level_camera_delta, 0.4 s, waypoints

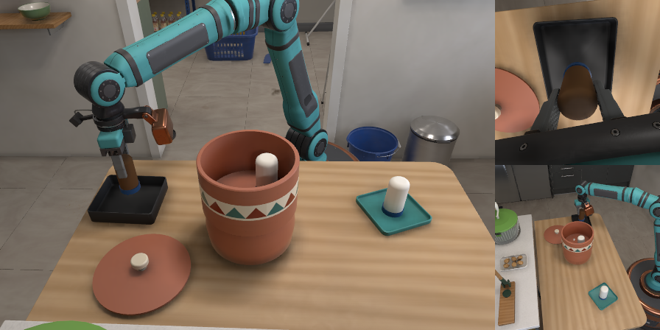R -330 574 755, 0 100 0, -8 0 100, 46. Camera 705, -2 61 79, 100 3 0

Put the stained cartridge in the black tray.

R499544500500500500490
